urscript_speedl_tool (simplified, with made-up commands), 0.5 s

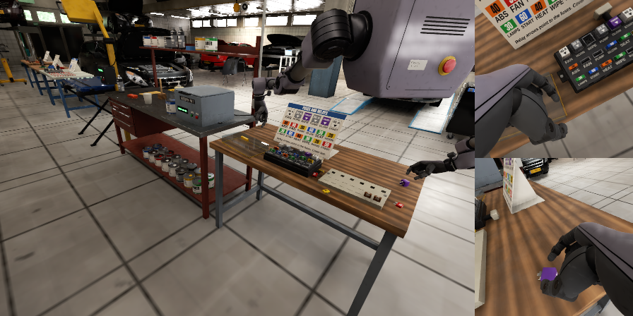R 929 570 981, -70 71 -10, -4 10 99, 19, tips 15 22 124, 23 70 125, 5 43 74, -11 40 66, -27 37 59. L 145 414 1264, -27 82 -51, -57 -56 -60, 24, tips 15 -20 124, 23 -73 125, 5 -44 74, -11 -40 66, -27 -38 59. Base. Camera 631, 2 46 89, 100 -4 0

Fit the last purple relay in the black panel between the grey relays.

right: speedl(in_tool([0.000, 0.000, 0.000, 0.00, 0.00, 0.00]), a=5)
right: rq_move(204)
right: set_thumb([0.000, 0.000, 0.000])
right: set_index([0.000, 0.000, 0.000])
right: set_middle([0.000, 0.000, 0.000])
right: set_ring([0.000, 0.000, 0.000])
right: set_little([0.000, 0.000, 0.000])
left: speedl(in_tool([0.000, 0.000, 0.000, 0.00, 0.00, 0.00]), a=5)
left: rq_move(192)
left: set_thumb([0.000, 0.000, 0.000])
left: set_index([0.000, 0.000, 0.000])
left: set_middle([0.000, 0.000, 0.000])
left: set_ring([0.000, 0.000, 0.000])
left: set_little([0.000, 0.000, 0.000])
set_base([-0.001, 0.004, 0.004])
